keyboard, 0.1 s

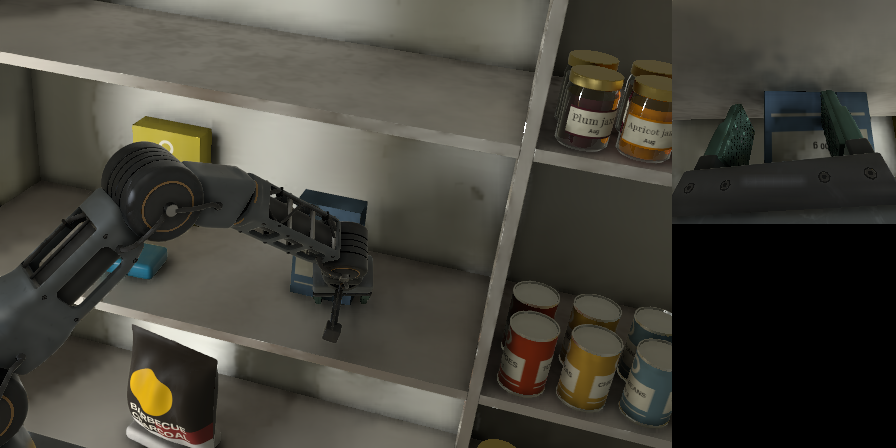R 75 727 1140, 5 78 63, -100 8 -2, 66. Camera 760, 4 46 88, 100 -9 0

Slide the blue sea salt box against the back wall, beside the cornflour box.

> a5 w6 x1
